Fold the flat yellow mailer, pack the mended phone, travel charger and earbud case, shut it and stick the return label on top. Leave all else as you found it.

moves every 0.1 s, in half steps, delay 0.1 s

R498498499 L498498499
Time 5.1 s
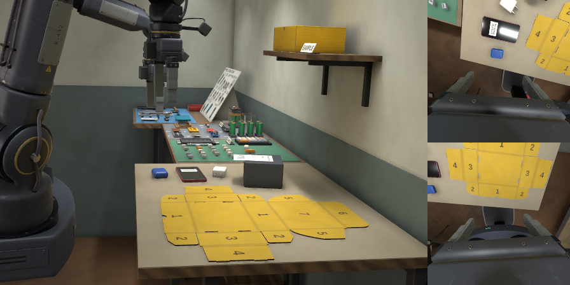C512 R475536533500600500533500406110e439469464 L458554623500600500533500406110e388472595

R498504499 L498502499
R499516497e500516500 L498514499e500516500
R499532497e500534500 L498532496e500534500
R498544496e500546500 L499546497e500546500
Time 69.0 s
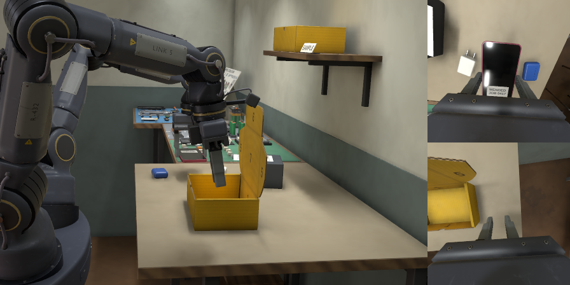C512 R506573495517598502513499401026e436499446 L485588632500600500402500479074e409513628

L520460416500504500500e520496489
L523484400e529500492
L524496392500504500500
L525498395
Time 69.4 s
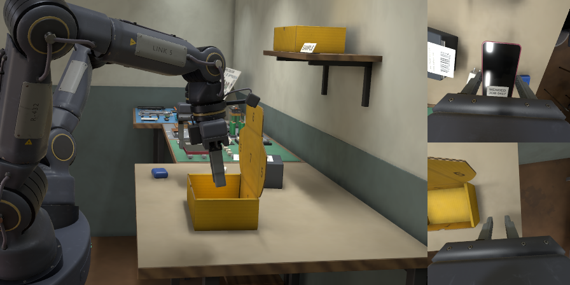C512 R506573495517598502513499401026e436499446 L490581614500600500402500481074e412511625

L525500395500502500500
L526500393498502500500
L523500394498504500500
L523498394
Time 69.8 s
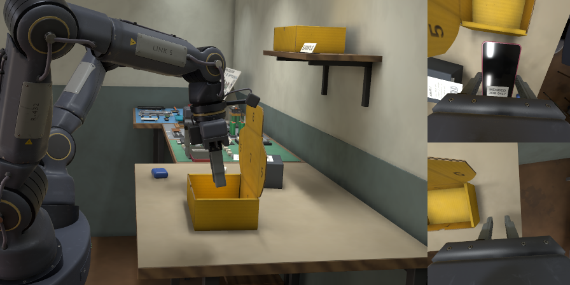C512 R506573495517598502513499401026e436499446 L496581592500600500401500483074e422512622

L525498397500502500500e566518475
L525498395500502498500e569522470
L525500395500504500500
L523498396
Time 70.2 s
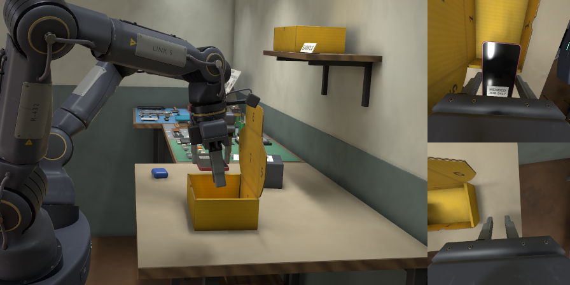C512 R506573495517598502513499401026e436499446 L501581571500600500401500485074e436515617

L523502396498504500500
L523506400
L518512416
L510514443500500498500
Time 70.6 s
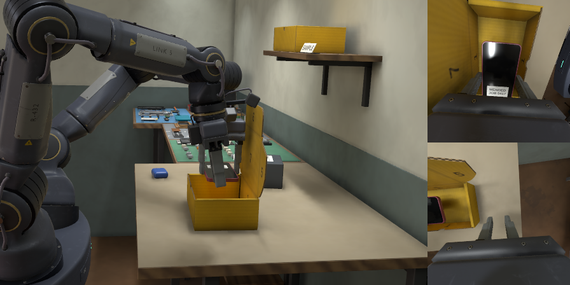C512 R506573495517598502513500401026e436499446 L507582549499600500401499487074e449519606

L502510472
L499502490
hold
hold
hold
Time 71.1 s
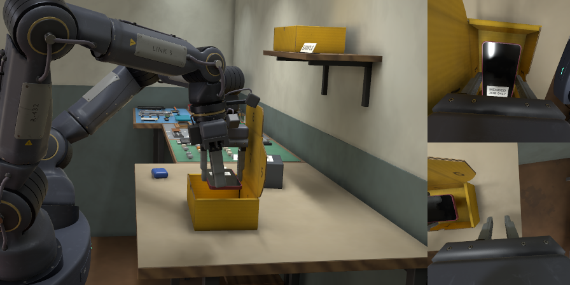C512 R506573495517598502513500401026e436499446 L508584544500600500401500487074e454520601

hold
L497498504
hold
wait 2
L498518502
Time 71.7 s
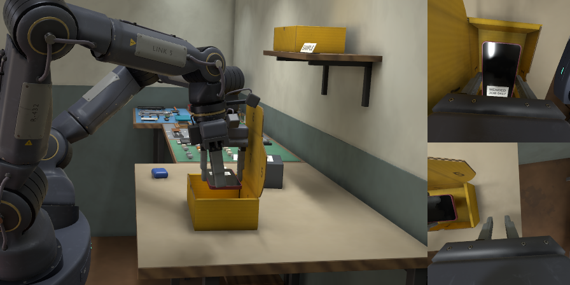C512 R506573495517598502513500401026e436499446 L508584544500600500401500487074e453520601

L498542500e515520508
L498564500e519526509
L498568500
L498562502
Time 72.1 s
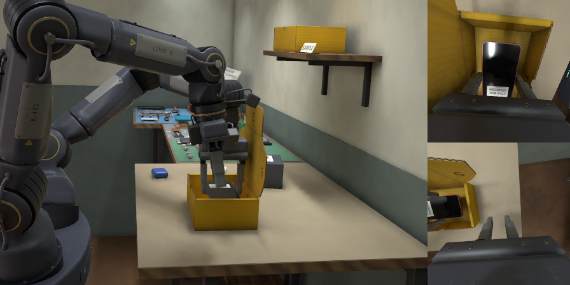C512 R506573495517598502513500401026e436499446 L508594544500600500401500487074e456523602

L498548500500500500510
L498530500
L498514500
L498502500
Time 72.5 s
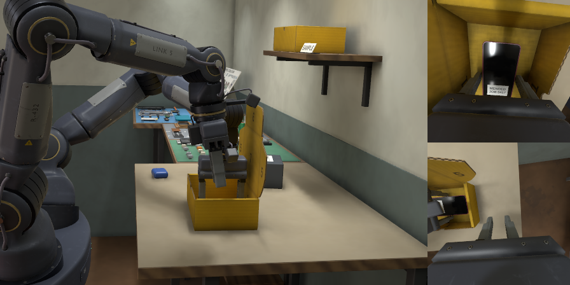C512 R506573495517598502513500401026e436499446 L508603544500600500401500487083e458527602

L498500500
L498500500
hold
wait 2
L498470500
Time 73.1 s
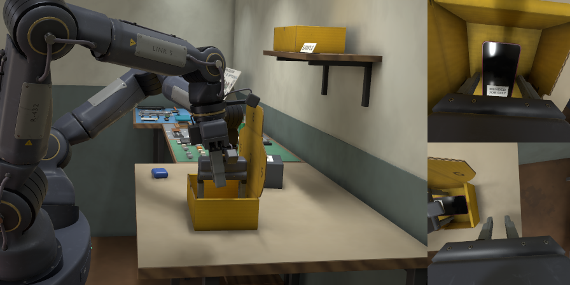C512 R506573495517598502513500401026e436499446 L508604544500600500401500487084e458527602

L498440502
L495412505
L490404515500500500492e473472506
L476422543500498500500
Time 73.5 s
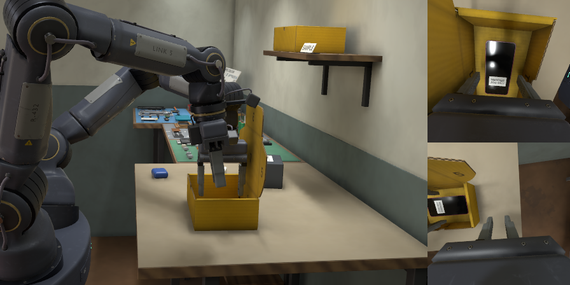C512 R506573495517598502513500401026e436499446 L508591545500600500401500487084e455523602

L459452575500496500500
L448478594500494500492
L445490597500494500500
L445498599500494502500
